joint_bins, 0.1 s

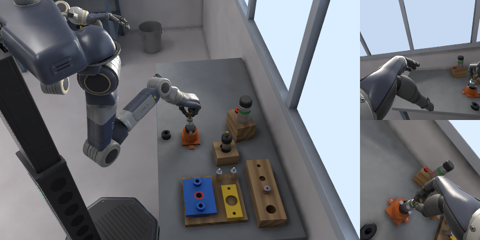R joints 40 -8 -50 104 -26 -63 32, 444 -168 159, 5 -2 -100, 94 -33 6, 3, tips 15 38 124, 24 53 125, 6 58 125, -10 43 56, -22 42 51. L joints 63 10 -20 116 74 -97 -23, 402 231 381, 21 -61 -76, -87 23 -43, 96, tips 15 12 123, 21 -106 124, 4 -106 125, -13 -107 122, -28 -104 102. Torso joints 790. Base. Camera -222 -862 1085, 47 53 -71, 73 -68 -3

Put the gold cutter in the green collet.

128 129 128 130 129 126 128 18 128 128 128 128 130 128 128 130 128 128 128 128 128 128 128 128 128 128 128 128 128 128 255 128 128 128 128 128 128 128 128 128 128 128 128 128 128 128 128 128 128 128
